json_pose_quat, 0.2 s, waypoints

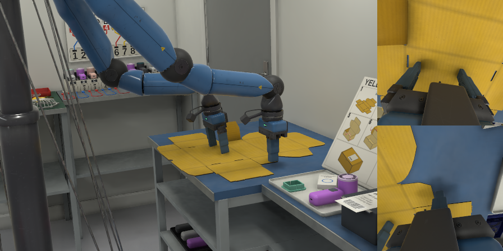R 617 -210 25, 0 0 -100, 0 -100 0, 0. L 535 29 17, 14 0 -99, 0 -100 0, 93. Base. Camera -187 -1658 534, 33 91 -23, 93 -35 -6
{"right": {"position": [0.617, -0.210, 0.025], "rotation": [0.002, 1.000, -0.002, 0.001], "gripper": 0.000}, "left": {"position": [0.535, 0.029, 0.017], "rotation": [0.001, -0.998, 0.001, -0.069], "gripper": 0.093}, "base": [0.000, 0.000, 0.000]}

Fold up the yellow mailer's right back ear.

{"right": {"position": [0.619, -0.208, 0.009]}, "left": {"position": [0.535, 0.030, 0.007], "rotation": [0.007, -0.998, 0.000, -0.068], "gripper": 0.094}}
